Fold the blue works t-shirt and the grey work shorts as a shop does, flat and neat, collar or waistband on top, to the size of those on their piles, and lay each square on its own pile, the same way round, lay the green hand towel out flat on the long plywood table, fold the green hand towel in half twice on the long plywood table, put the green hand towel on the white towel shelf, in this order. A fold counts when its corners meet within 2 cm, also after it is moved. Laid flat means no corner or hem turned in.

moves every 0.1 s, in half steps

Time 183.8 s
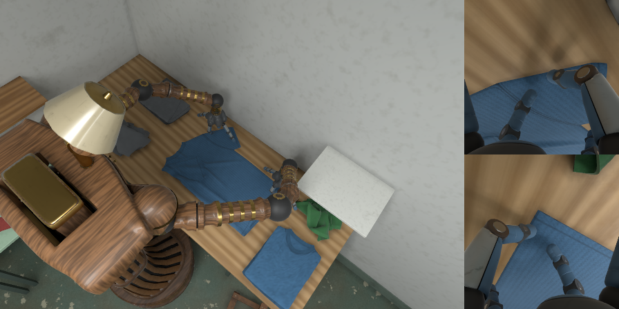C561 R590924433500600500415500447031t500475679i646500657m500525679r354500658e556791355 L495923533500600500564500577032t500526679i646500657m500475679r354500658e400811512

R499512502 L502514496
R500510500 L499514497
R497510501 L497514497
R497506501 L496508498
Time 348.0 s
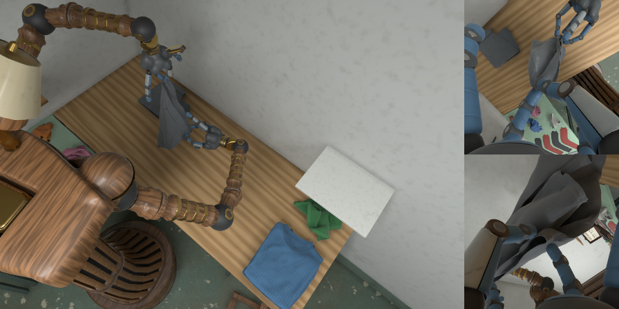C561 R462846478409512539461500408029t500476679i645500658m500524679r356500660e502813351 L439759486511599513586497450000t500503678i616500677m497485676r384500677e330703498

Rt500504500m500495500
Rt500504500m500495500
Rt500504500m500495500
Rt500505500m500494500
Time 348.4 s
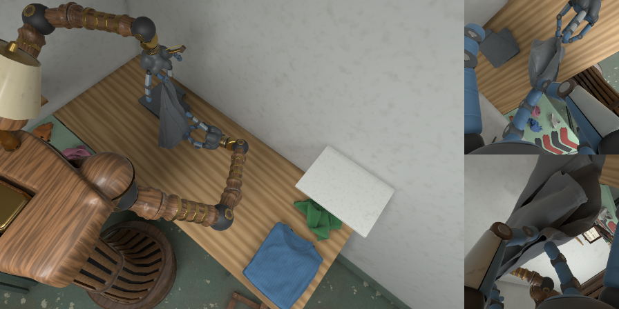C561 R462846478409512539461500408019t500480679i645500658m500519679r356500660e502813351 L439759486511599513586497450000t500503678i616500677m497485676r384500677e330703498

Rt500505500m500494500
Rt500505500m500494499
Rt500505500m500494499
Rt500505500m500494500
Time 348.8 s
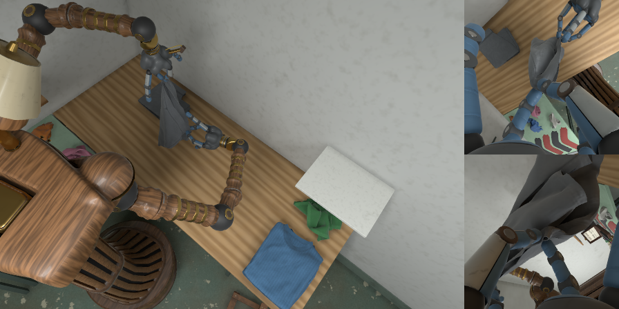C561 R462846478409512539461500408006t500487679i645500658m500512679r356500660e502813351 L439759486511599513586497450000t500503678i616500677m497485676r384500677e330703498

Rt500505500m500495500r498500498
Rt500505500m500493501
Rt500506499m500492500
Rt500508499m500491498
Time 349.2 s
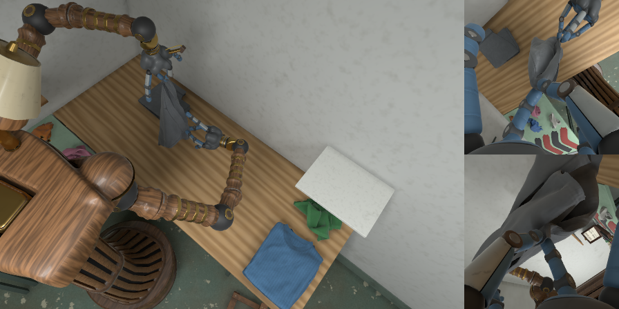C561 R462846478409512539461500408001t500490681i645500658m500510683r357500660e502813351 L439759486511599513586497450000t500503678i616500677m497485676r384500677e330703498

Rt500511496m500486493
Rt500521487i497500502m500466481r501500500
Rt500531477i494500505m500449464r504500503
Rt500534473i491500507m499444456r507500505
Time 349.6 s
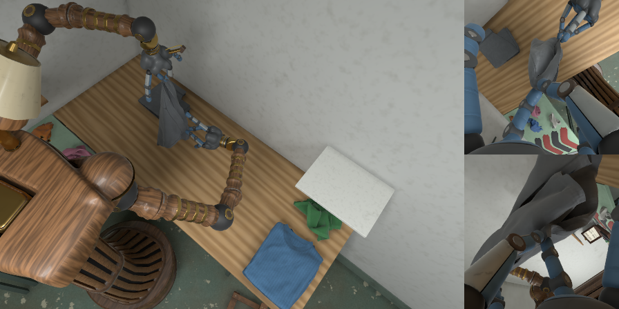C561 R462846478409512539461500408000t500491681i640500663m501508683r362500664e502813351 L439759486511599513586497450000t500503678i616500677m497485676r384500677e330703498

Ri493500505r505500504
Rt500535474i495500503m499447458r503500502
Ri499500501m499447458r501500501
Ri501500499r502500501
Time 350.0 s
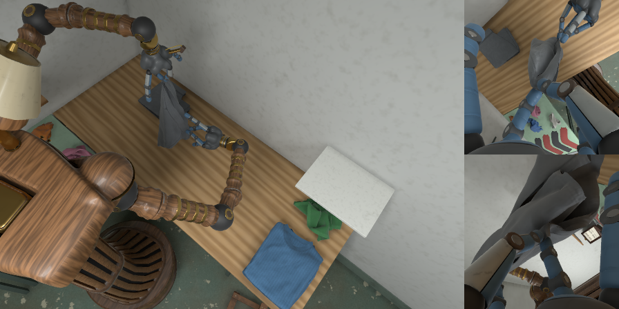C561 R462846478409512539461500408000t500491681i627500672m501508682r369500670e502813351 L439759486511599513586497450000t500503678i616500677m497485676r384500677e330703498

Rr503500502
hold
Rr503500502
Ri505500497r502500501
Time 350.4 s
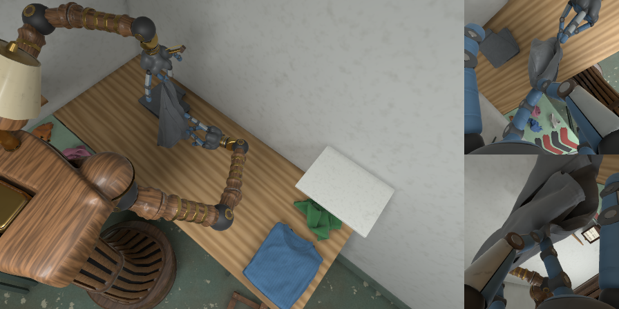C561 R462846478409512539461500408000t500491681i624500674m501508682r373500672e502813351 L439759486511599513586497450000t500503678i616500677m497485676r384500677e330703498

hold
Rr501500500
Rr503500501
Rr504500502
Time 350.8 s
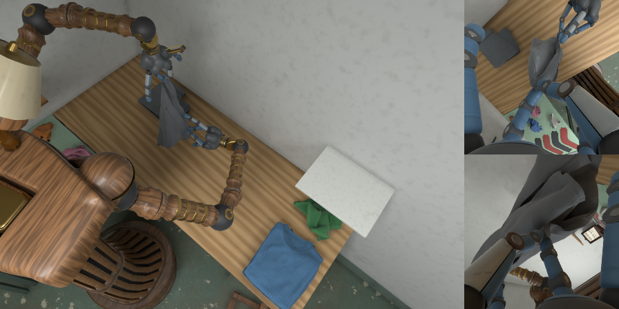C561 R462846478409512539461500408000t500491681i629500671m501508683r376500673e502813351 L439759486511599513586497450000t500503678i616500677m497485676r384500677e330703498

Rr505500503
Rr505500503
hold
Rr501500500
hold
Rr501500500
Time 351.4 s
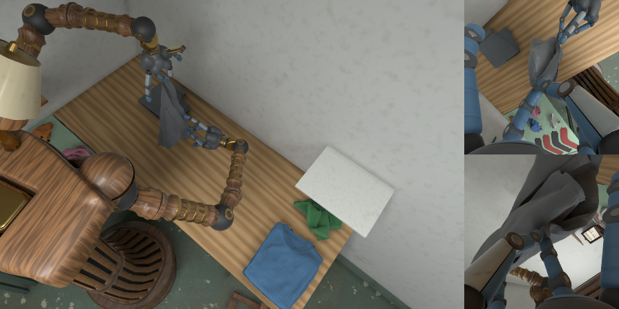C561 R462846478409512539461500408000t500491681i629500671m501508682r381500676e502813351 L439759486511599513586497450000t500503678i616500677m497485676r384500677e330703498

Rr502500501
Rr503500501
hold
hold
Rr501500500
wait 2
R497496497499500497500 L492496499500498500500
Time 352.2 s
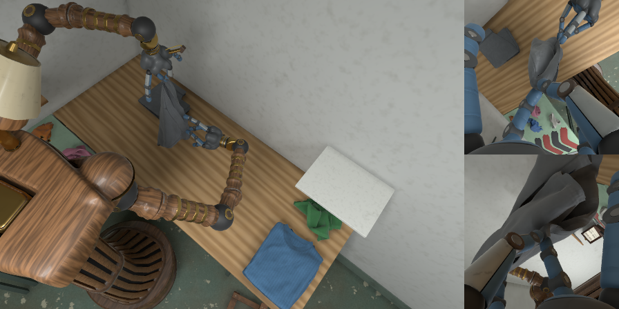C561 R462846478409512539461500408000t500491681i629500671m501508682r385500677e502813351 L439759486511599513586497450000t500503678i616500677m497485676r384500677e330703498

R497492497 L487496501500494500500
R496486494499500493500 L479494502498488499500
R496480494497502488500 L472494503499484497500
R495472491494502484500 L463492505497478497500
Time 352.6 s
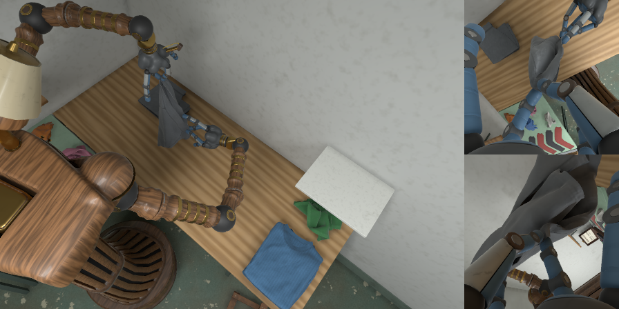C561 R462844477410517539460501408000t500491681i629500671m501508682r385500677e504811348 L436759487511599513590496457000t500503678i616500677m497485676r384500677e327702499

R495468487494502484500 L456492507496472498500
R497464488495502482500 L455492509496470498500
R498466490494500480500 L457492509495470496500
R498466490493500482500 L457492509495470496500
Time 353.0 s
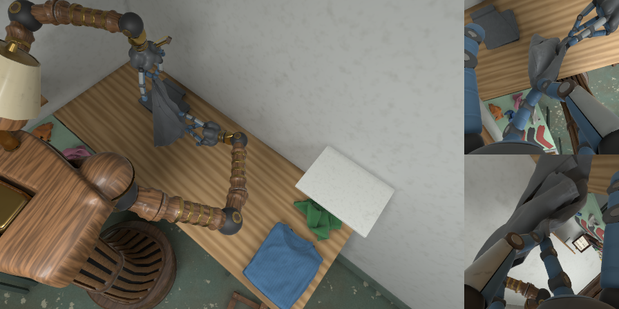C561 R462837475414532539460502409000t500491681i629500671m501508682r385500677e511801344 L427758489510599512597492479000t500503678i616500677m498485676r384500677e318701499

R496466489495502482500 L457494509496470498500
R496468489495502482500 L457496508496470498500
R496468489495502482500 L458494506496472498500
R496466489495502482500 L458496506496472498500
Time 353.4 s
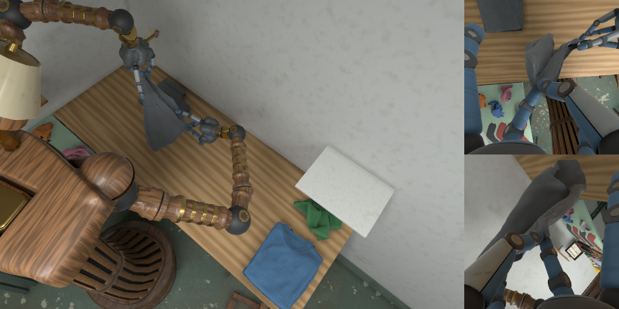C561 R462831473420545539458504409000t500491681i629500671m501508682r385500677e518790341 L418757491509599512600490502000t500503678i616500677m498485676r384500677e309699499

R496468489493502482500 L459496508496470498500
R496470489494500480500 L462498507495470498500
R495468491495500482500 L462500507495470498500
R497468492496502485500 L462500507495472498500
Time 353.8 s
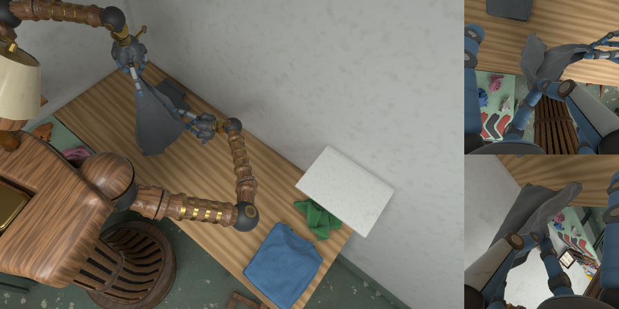C561 R462825471427558537458505409000t500491681i629500671m501508682r385500677e524777340 L410757493509599510596489525000t500503678i616500677m498485676r384500677e301698498

R497472492497502488500 L464500506495472498500
R495472491497500488500 L464504506495470498500
R495472491497500488500 L467504505495470498500
R494472493496502489500 L469504506495472498500
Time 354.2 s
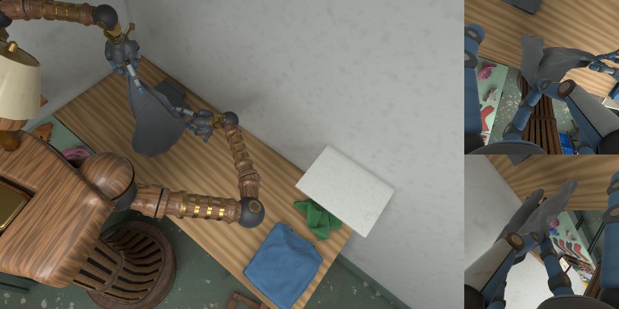C561 R462819469434566536458507410000t500491681i629500671m501508682r385500677e527766341 L403758494509599508587488547000t500503678i616500677m498485676r384500677e293697498

R494474493496502489500 L469506506492472499500
R492474492497500488500 L470508504492472499500e475514502
R494476493495500487500 L470508504495470498500
R494476493495500487500 L472508505495470498500
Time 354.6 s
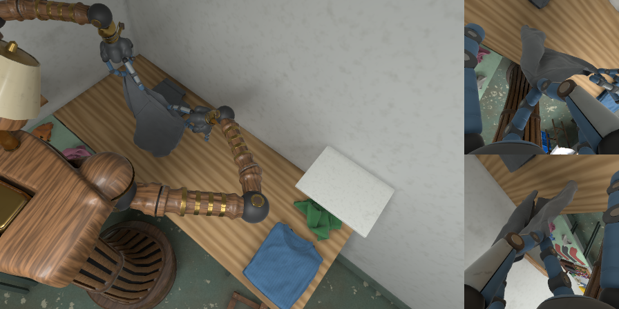C561 R462814468441573534457508410000t500491681i629500671m501508682r385500677e529755342 L398760496509599505574490566000t500503678i616500677m498485676r384500677e287699497

R494476493497500488500 L472508505495472498500
R494476493497500488500e504466515 L474508504495472498500
R494476493497502488500e503464519 L475510502493470497500
R493476495497502488500 L475510502493472497500
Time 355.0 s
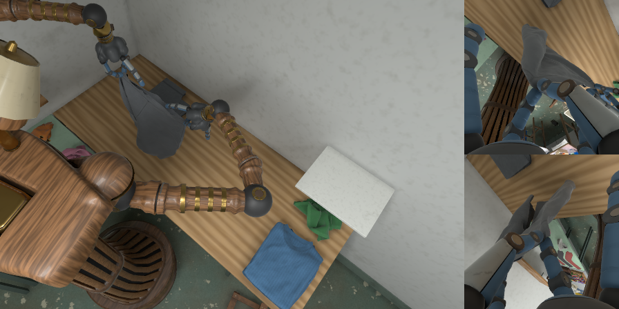C561 R462810467449579533458510410000t500491681i629500671m501508682r385500677e530746344 L392763497511599502557492582000t500503678i616500677m498485676r384500677e280699496

R493478495496500489500 L477510503495474498500
R495486496496500494500 L484504502496484498500
hold
hold
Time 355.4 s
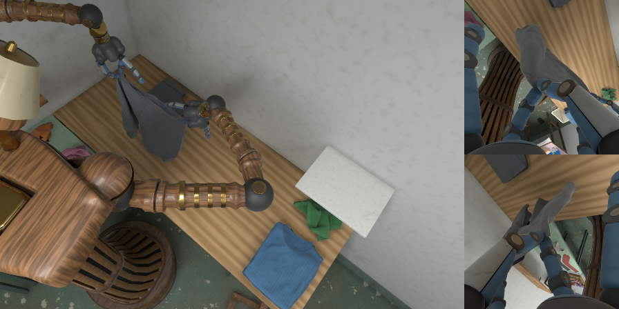C561 R461807466453582531458510410000t500491681i629500671m501508682r385500677e530740346 L389765497512599501546494588000t500503678i616500677m498485676r384500677e277700495

L499498497
hold
R496498498
hold
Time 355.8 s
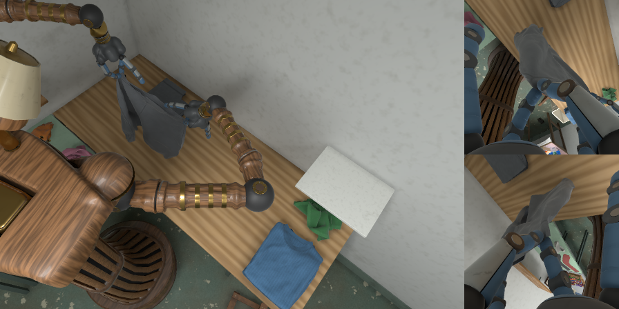C561 R462807466453582531458510410000t500491681i629500671m501508682r385500677e530740346 L390765497512599501547494588000t500503678i616500677m498485676r384500677e277700495

L495498498
hold
L496498498500498500500
hold
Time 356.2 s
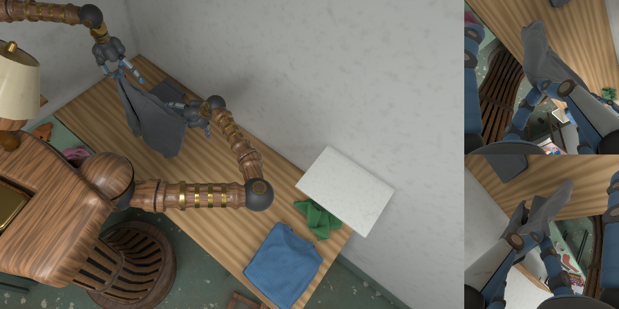C561 R461807466453582531458510410000t500491681i629500671m501508682r385500677e530740346 L390765497512599501546494589000t500503678i616500677m498485676r384500677e277700495

hold
hold
hold
hold
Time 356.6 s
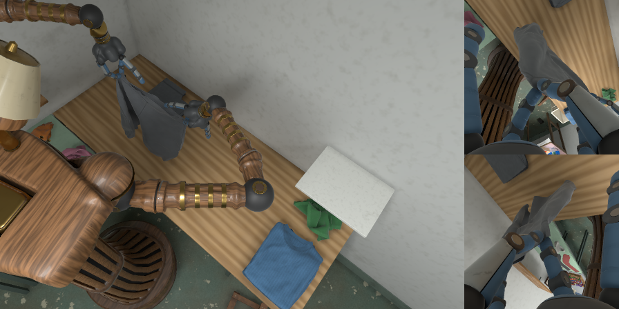C561 R461807466453582531458510410000t500491681i629500671m501508682r385500677e530740346 L390765497512599501546494589000t500503678i616500677m498485676r384500677e277700495

R495490496499500493500 L487502499498488499500
R493482495497502488500 L480510500495474498500
R491478496497502488500 L475512502493470497500
R488478497497500488500 L475512502495470498500
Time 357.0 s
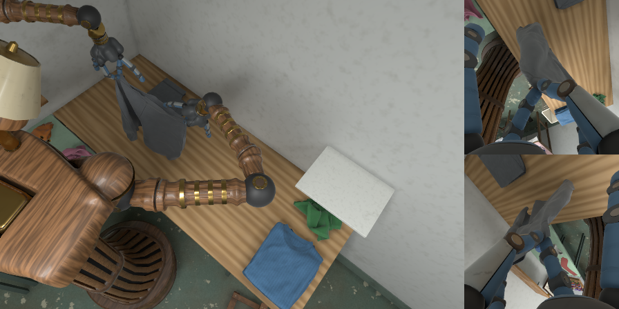C561 R461804466458586530457511410000t500491681i629500671m501508682r385500677e530733348 L387767498513599499532496595000t500503678i616500677m498485676r384500677e273700493

R491478496495500487500 L479512502495472498500
R492480494495502487500 L481512503493472495500
R492482494496502489500 L479512502491474490500
R491482496496500489500 L478510499491478485500
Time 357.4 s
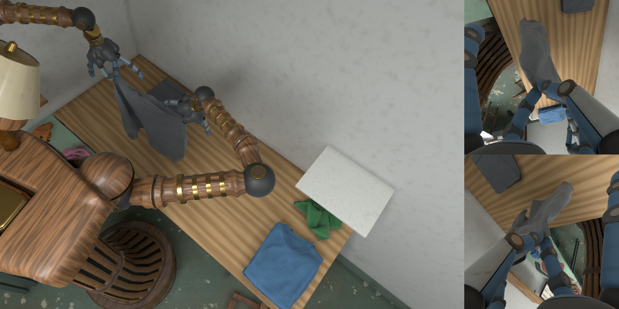C561 R460801465467590528457512410000t500491681i629500671m501507682r385500677e529723352 L383770498518598497510501599000t500503678i616500677m498485676r384500677e266701492

R491482496496500489500 L478510501493480482500
R488482497498500490500 L478512501491480481500
R488482497498500490500 L480512500489480480500
R491482496496500489500 L482512501492480479500
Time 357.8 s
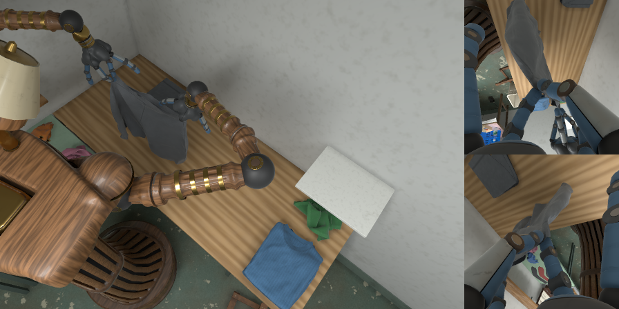C561 R458797465474593526458513410000t500491681i629500671m501507682r385500677e527715356 L380773499533594495495507600000t500503678i616500677m498485676r384500677e253710488

R491484496496502489500 L482512501492480479500
R491484496496502489500 L481512498490480478500
R490484498498500490500 L481512498492480479500e447560477
R490484498498500490500 L483512499491480481500e451558476
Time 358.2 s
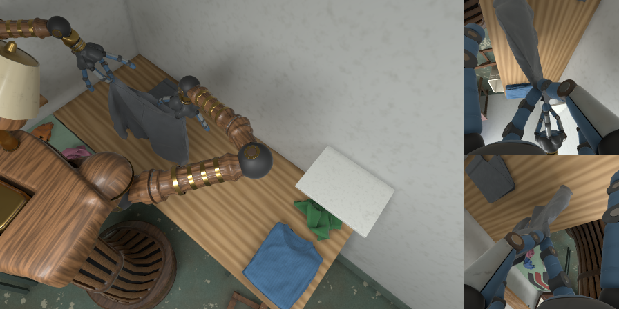C561 R457794464482595524459514410000t500491681i629500671m501507682r385500677e525707361 L377776499548587496481515597000t500503678i616500677m498485676r384500677e240721482

R489486495496500489500 L484512497489480480500
R489486495496500489500 L483512499492480479500
R488486497496502489500e492484529 L484512497492480479500
R488484497496502489500e495498531 L484512497491480481500
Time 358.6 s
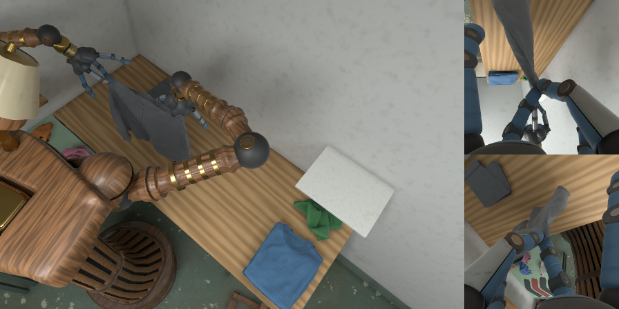C561 R455791464490597521459515410000t500491681i629500671m501507682r385500677e522702366 L374779499562578498470526592000t500503678i616500677m498485676r384500677e229732474

R490486498498500490500e493500530 L486512498491480481500
R491488496498500490500e494500528 L488512497492480479500
R491486496496502489500e492498534 L486512496490480478500
R490486498496502489500e491498535 L486512496490480478500
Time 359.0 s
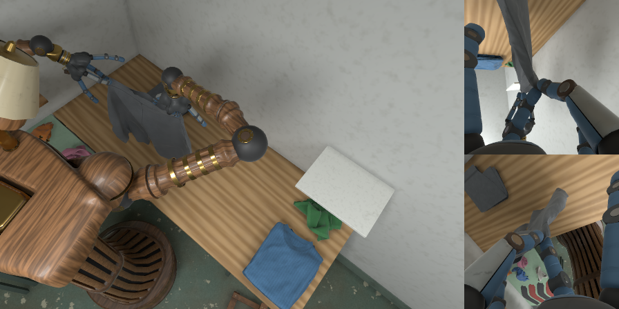C561 R453788464498598519459516410000t500491681i629500671m501507682r385500677e521701371 L371782500574567504461538584000t500503678i616500677m498485676r384500677e220744464

R488486497496500489500e494504533 L486512496492480479500
R489486495496500489500e495506531 L486510496493480482500
R491488496497500492500e493508530 L489510495492482483500
R495492498499500493500e496510524 L493508495493486486500
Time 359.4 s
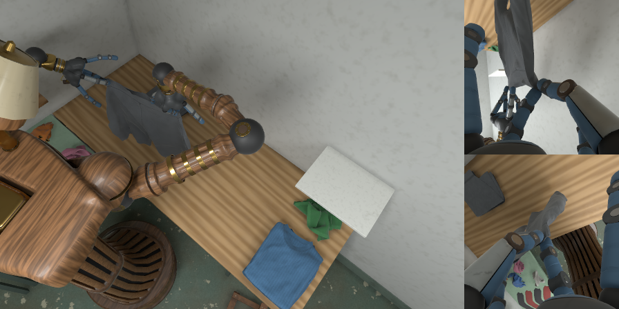C561 R450786464505599516460517410000t500491681i629500671m501507682r385500677e519702377 L369784500582556511456549575000t500503678i616500677m498485676r384500677e214756454

R497494497e500518520 L497504497497492492500
R499496497499500497500e502518516 L497500497500496496500
Re501514512 L500500496499498497500
hold
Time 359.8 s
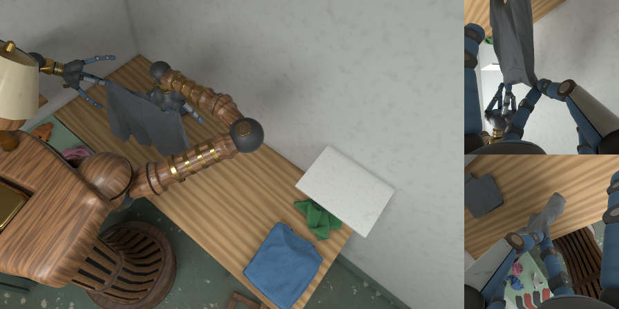C561 R450785464507599516461517410000t500491681i629500671m501507682r385500677e519705380 L368785500584552514455553572000t500503678i616500677m498485676r384500677e213760450

hold
hold
hold
hold
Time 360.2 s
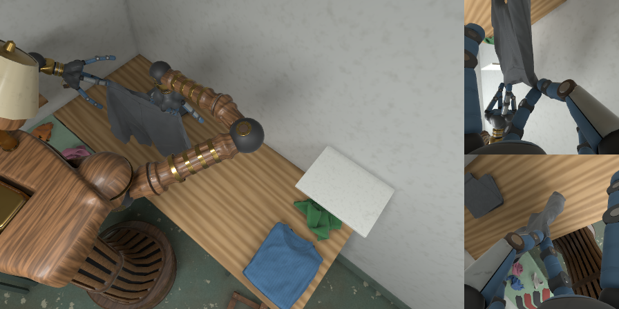C561 R450785464507599516461517410000t500491681i629500671m501507682r385500677e519705380 L368785500584553514455553572000t500503678i616500677m498485676r384500677e213760450

R502498495 L502496496
R505498493 L504496495
hold
L502498496
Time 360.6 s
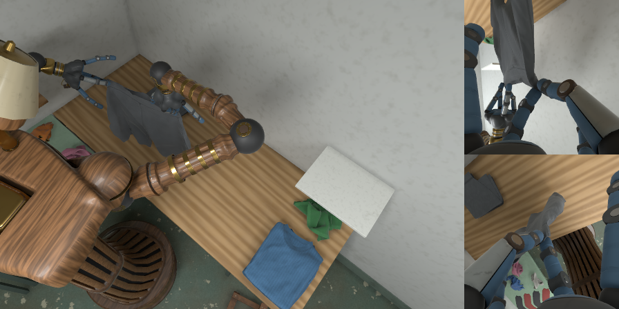C561 R450785463507598516461517410000t500491681i629500671m501507682r385500677e520705379 L369785500584553514455553572000t500503678i616500677m498485676r384500677e213760451

hold
hold
hold
hold
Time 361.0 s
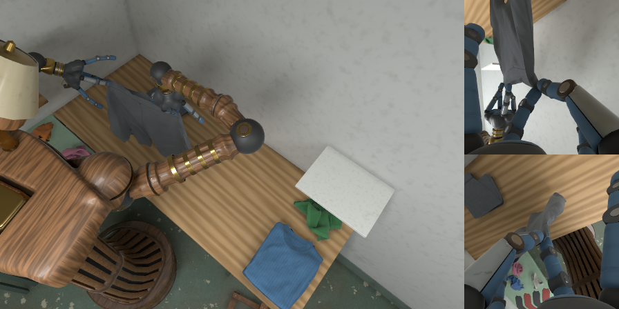C561 R450785463507599516461517410000t500491681i629500671m501507682r385500677e520705379 L369785500584553514455553572000t500503678i616500677m498485676r384500677e213760451

hold
hold
hold
hold
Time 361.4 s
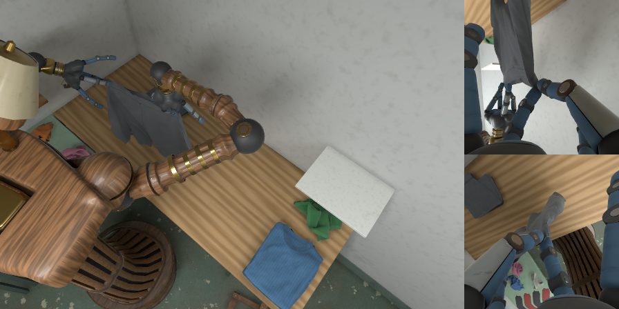C561 R450785463507599516461517410000t500491681i629500671m501507682r385500677e520705379 L369785500584553514455553572000t500503678i616500677m498485676r384500677e213760451

hold
hold
hold
hold
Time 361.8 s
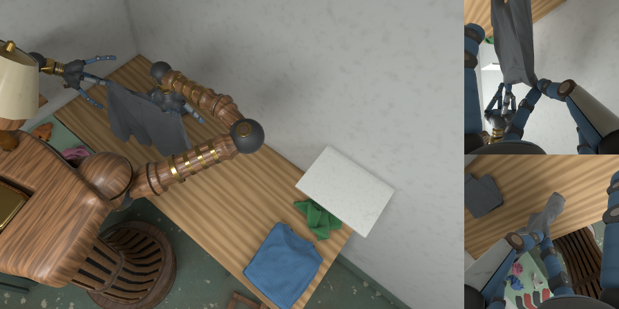C561 R450785463507599516461517410000t500491681i629500671m501507682r385500677e520705379 L369785500584553514455553572000t500503678i616500677m498485676r384500677e213760451

hold
hold
hold
hold
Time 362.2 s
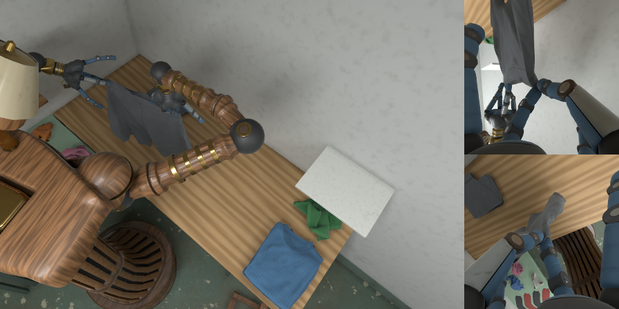C561 R450785463507599516461517410000t500491681i629500671m501507682r385500677e520705379 L369785500584553514455553572000t500503678i616500677m498485676r384500677e213760451

B495500498
B485500493
B473500486
B463500481
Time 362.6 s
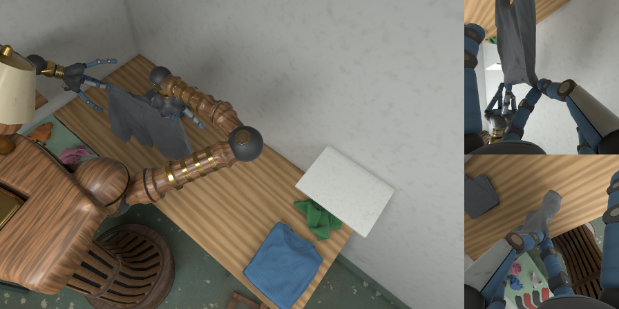C561 R451786454507599515458517411000t500491681i629500671m501507682r385500677e518704370 L370786493584553511457553573000t500503678i616500677m498485676r384500677e213760448

B454500477
B446500473
B440500469
B438501468
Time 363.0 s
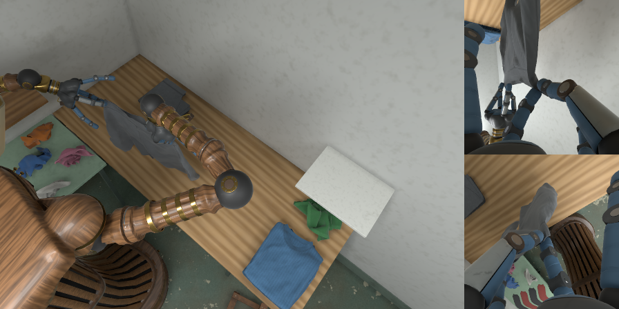C561 R448785421509598515450517415000t500491681i629500671m501507682r385500677e509704335 L371785467585553504464553577000t500503678i616500677m498485676r384500677e211760438

B437501467
B437501467
B439501469
B444501471
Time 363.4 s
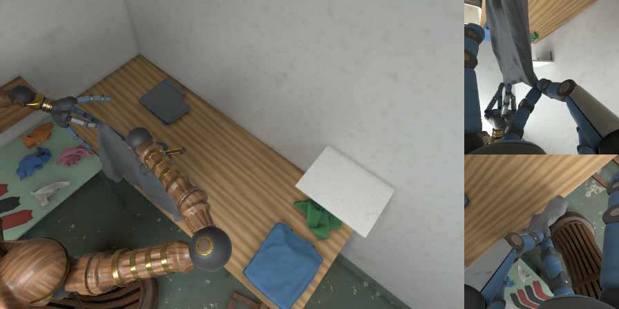C561 R443785387510598514442517420000t500491681i629500671m501507682r385500677e494705295 L371785440585553496471553580000t500503678i616500677m498485676r384500677e209760427

B450500474
B458500478
B468500484
B479500489
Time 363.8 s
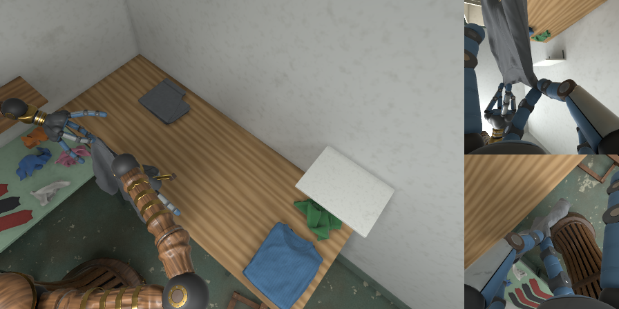C561 R437785366511598514437518424000t500491681i629500671m501507682r385500677e482705268 L369785423585553491476553582000t500503678i616500677m498485676r384500677e207760420

B491499495
hold
hold
hold
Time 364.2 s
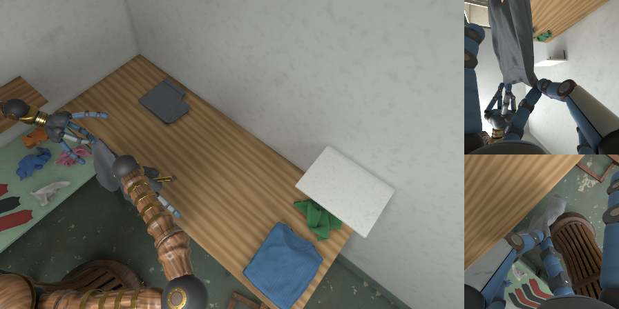C561 R438786366511599513437517424000t500491681i629500671m501507682r385500677e481705265 L370786423584553490477553582000t500503678i616500677m498485676r384500677e207760419

hold
hold
hold
hold
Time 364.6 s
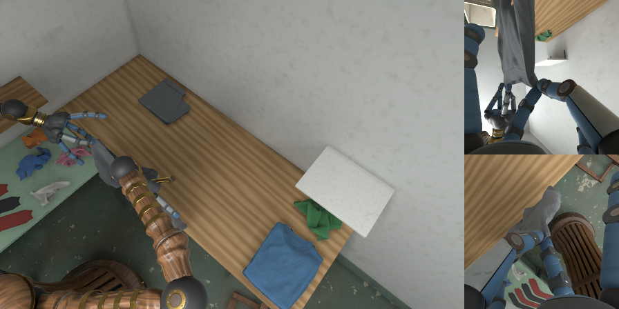C561 R437785364511598513437518424000t500491681i629500671m501507682r385500677e481704265 L369785422585552490477553582000t500503678i616500677m498485676r384500677e206760419

hold
hold
R501500498 L501498498
hold
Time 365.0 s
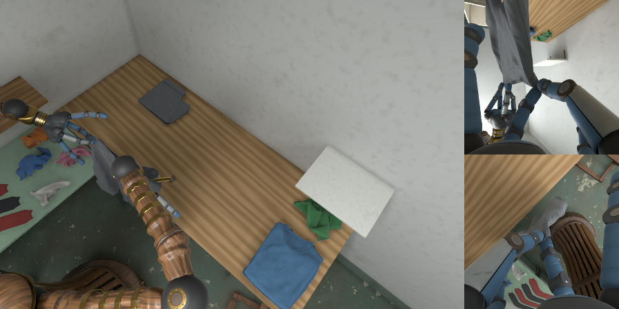C561 R438785365511599513437517424000t500491681i629500671m501507682r385500677e481705265 L369785423584553490477553582000t500503678i616500677m498485676r384500677e206760419

hold
hold
hold
hold
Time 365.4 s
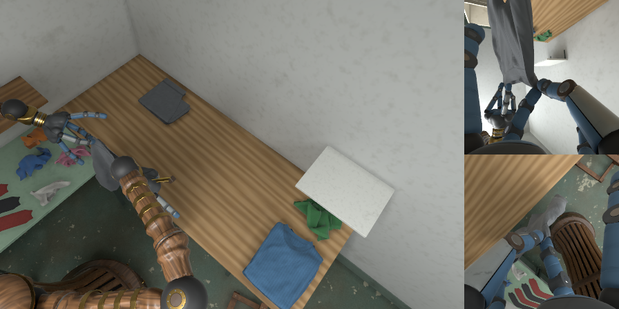C561 R437785365511598513437517424000t500491681i629500671m501507682r385500677e481705265 L369785422584553490477553582000t500503678i616500677m498485676r384500677e206760419

hold
hold
hold
hold
